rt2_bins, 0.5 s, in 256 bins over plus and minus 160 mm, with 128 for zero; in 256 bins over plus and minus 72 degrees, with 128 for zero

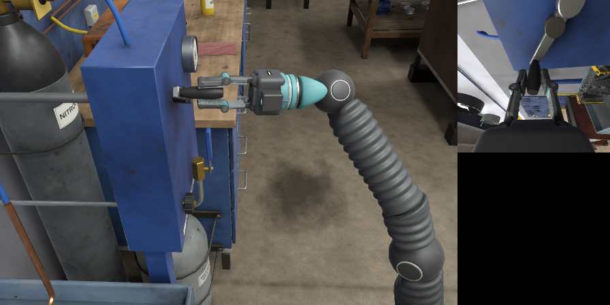R 571 87 1350, 82 57 10, 3 13 -99, 26. Camera 242 635 1711, 37 -70 -61, -89 -45 -3

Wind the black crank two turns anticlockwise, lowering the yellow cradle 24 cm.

0 125 134 86 74 113 134 254
